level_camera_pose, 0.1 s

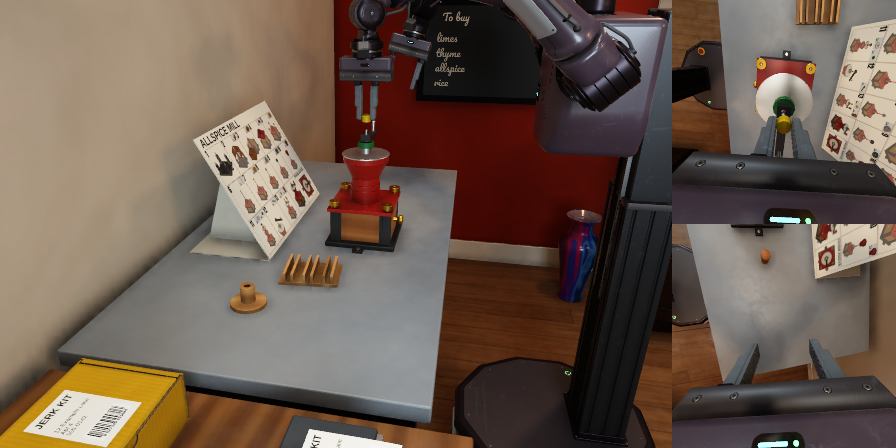R 177 251 1577, -28 95 -14, -94 -24 25, 64. L 64 260 1206, 0 100 -1, -97 0 22, 19. Base. Camera 553, 0 40 92, 100 1 0
R544563644472595486406476525064 L516565552500600499403500522019 B500500500

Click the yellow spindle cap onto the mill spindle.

L516567551500600499403500522000
